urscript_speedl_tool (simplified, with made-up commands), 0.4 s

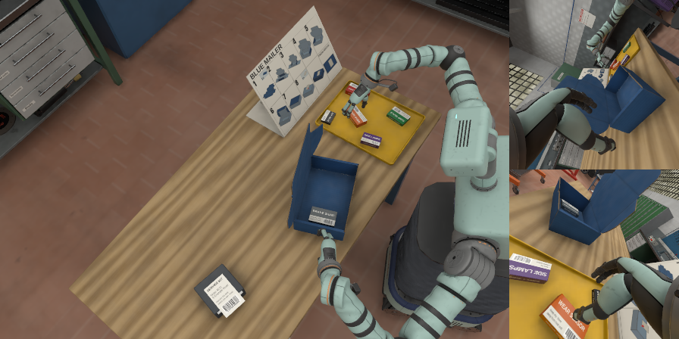R 244 1326 965, 0 100 -1, -85 -1 -52, 60, tips 12 3 105, 18 76 105, 3 76 105. L 73 1239 414, -26 88 39, -14 37 -92, 60, tips 13 -3 105, 18 -76 105, 3 -76 105. Base. Camera 1423, -9 87 48, 99 10 0

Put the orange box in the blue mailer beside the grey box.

right: speedl(in_tool([-0.050, -0.059, 0.010, -0.01, -0.01, 0.21]), a=5)
right: rq_move(64)
right: set_thumb([0.000, 0.000, 0.000])
right: set_index([0.000, 0.000, 0.000])
right: set_middle([0.000, 0.000, 0.000])
left: speedl(in_tool([0.000, -0.001, 0.000, 0.00, 0.00, 0.00]), a=5)
left: rq_move(64)
left: set_thumb([0.000, 0.000, 0.000])
left: set_index([0.000, 0.000, 0.000])
left: set_middle([0.000, 0.000, 0.000])
set_base([0.000, 0.000, 0.000])
